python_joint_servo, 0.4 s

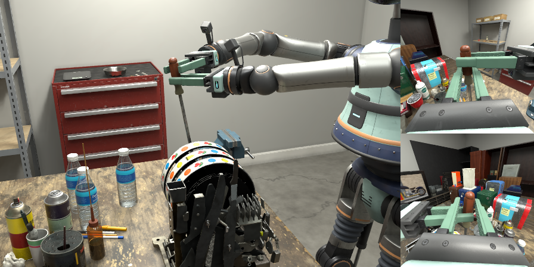R joints 103 13 -99 59 -128 6 60, 724 54 1330, 77 64 -3, 63 -76 -13, 35. L joints 112 26 -119 66 -129 -10 67, 720 52 1304, 74 -67 -7, -67 -74 5, 22. Torso joints 433. Camera 941 1044 1540, -25 -90 -35, -96 28 -2
right.servo_j([1.806, 0.226, -1.732, 1.022, -2.236, 0.106, 1.046])
right.gripper.move(0.035)
left.servo_j([1.959, 0.452, -2.086, 1.157, -2.249, -0.177, 1.172])
left.gripper.move(0.022)
torso.move(0.433)

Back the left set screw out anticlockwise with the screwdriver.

right.servo_j([1.665, 0.206, -1.429, 1.104, -2.583, 0.438, 1.115])
right.gripper.move(0.001)
left.servo_j([1.732, 0.522, -1.632, 1.301, -2.403, 0.248, 0.988])
left.gripper.move(0.000)
